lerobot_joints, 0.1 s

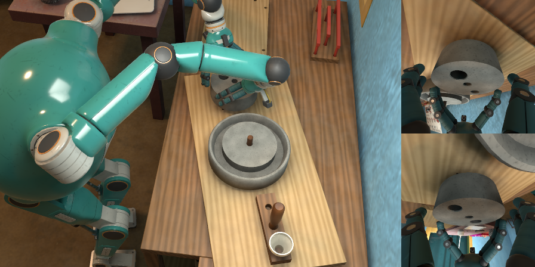R joints 145 -17 141 60 94 96 -35, 546 100 899, -26 48 -84, -88 -47 1, 126, tips 0 -85 140, 12 85 139, -12 84 140. L joints 100 85 -69 118 -80 58 84, 508 170 900, 22 -42 -88, 88 48 -1, 126, tips 0 82 141, 12 -83 141, -12 -84 140. Torso joints 382. Base. Camera 361 -799 1960, 3 57 -82, 100 -7 -1
{"right_j1.pos": 144.7, "right_j2.pos": -17.4, "right_j3.pos": 141.5, "right_j4.pos": 60.3, "right_j5.pos": 94.5, "right_j6.pos": 96.4, "right_j7.pos": -35.4, "right_grip.pos": 100, "right_thumb_x.pos": 0.0, "right_thumb_y.pos": -84.8, "right_thumb_z.pos": 139.5, "right_index_x.pos": 11.5, "right_index_y.pos": 85.1, "right_index_z.pos": 139.0, "right_middle_x.pos": -11.5, "right_middle_y.pos": 83.9, "right_middle_z.pos": 140.2, "left_j1.pos": 100.3, "left_j2.pos": 85.1, "left_j3.pos": -68.8, "left_j4.pos": 117.8, "left_j5.pos": -80.0, "left_j6.pos": 57.7, "left_j7.pos": 84.4, "left_grip.pos": 100, "left_thumb_x.pos": 0.0, "left_thumb_y.pos": 81.7, "left_thumb_z.pos": 140.9, "left_index_x.pos": 11.5, "left_index_y.pos": -83.4, "left_index_z.pos": 140.5, "left_middle_x.pos": -11.5, "left_middle_y.pos": -84.5, "left_middle_z.pos": 139.6, "t1.pos": 382.5, "forward.pos": 0.0, "left.pos": 0.0, "turn_left.pos": 0.0}

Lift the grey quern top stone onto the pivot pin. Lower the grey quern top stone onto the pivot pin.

{"right_j1.pos": 144.0, "right_j2.pos": -18.5, "right_j3.pos": 141.8, "right_j4.pos": 60.6, "right_j5.pos": 95.2, "right_j6.pos": 95.1, "right_j7.pos": -35.6, "right_grip.pos": 100, "right_thumb_x.pos": 0.0, "right_thumb_y.pos": -74.8, "right_thumb_z.pos": 144.5, "right_index_x.pos": 11.5, "right_index_y.pos": 78.1, "right_index_z.pos": 143.1, "right_middle_x.pos": -11.5, "right_middle_y.pos": 75.9, "right_middle_z.pos": 144.2, "left_j1.pos": 99.4, "left_j2.pos": 83.6, "left_j3.pos": -69.5, "left_j4.pos": 117.5, "left_j5.pos": -82.2, "left_j6.pos": 56.6, "left_j7.pos": 85.6, "left_grip.pos": 100, "left_thumb_x.pos": 0.0, "left_thumb_y.pos": 70.7, "left_thumb_z.pos": 145.9, "left_index_x.pos": 11.5, "left_index_y.pos": -73.4, "left_index_z.pos": 145.5, "left_middle_x.pos": -11.5, "left_middle_y.pos": -74.5, "left_middle_z.pos": 144.6, "t1.pos": 382.5, "forward.pos": -0.2, "left.pos": 0.3, "turn_left.pos": 0.0}
